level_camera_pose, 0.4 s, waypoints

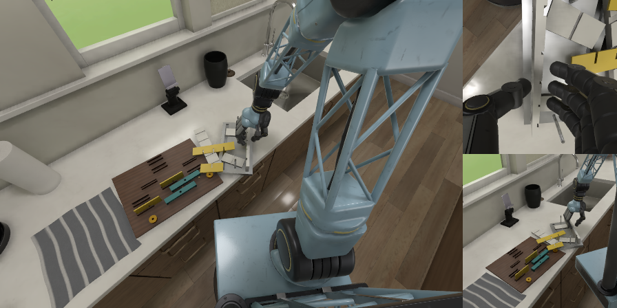R 78 671 540, -14 99 1, -99 -14 6, 24, tips 0 -25 176, 30 22 178, 0 22 178, -30 22 178. Camera 1678, 0 83 56, 100 0 0
R520668385486599501401486506024t500500500i500500500m500500500r500500500

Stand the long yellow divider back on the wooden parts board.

R520667385485599501401485506024r500501500
